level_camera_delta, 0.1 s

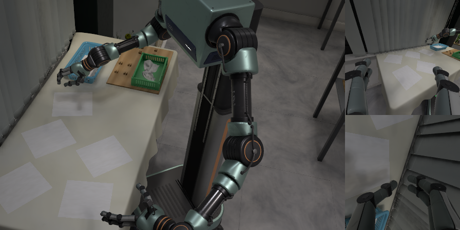R -379 1184 1421, -73 68 -2, -66 -72 -23, 21, tips 0 -19 145, 12 18 147, -12 18 147. L -40 1037 696, -75 23 62, 63 -1 77, 126, tips 0 75 145, 12 -74 147, -12 -74 147. Base. Camera 2064, 7 68 73, 99 -11 0

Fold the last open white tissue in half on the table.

R495511498500502487501t500500500i500500500m500500500 L500500500500500500500 B500500500
